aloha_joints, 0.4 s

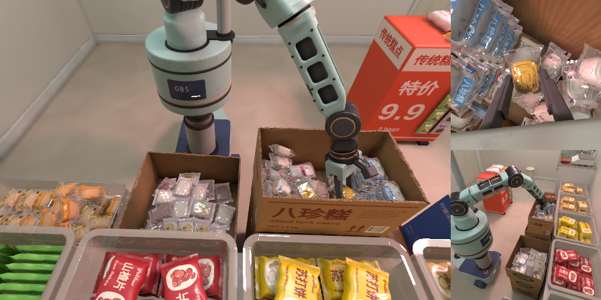R joints -33 66 15 75 138 -18 34, 591 503 747, 33 27 -91, 64 -77 0, 37. Torso joints 117. Camera 936 187 1338, -64 -3 -77, -4 100 -1
[-0.584, 1.153, 0.258, 1.309, 2.407, -0.322, 0.601, 0.46, 0.117]

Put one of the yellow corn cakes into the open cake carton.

[-0.586, 1.197, 0.259, 1.269, 2.398, -0.319, 0.601, 0.68, 0.117]
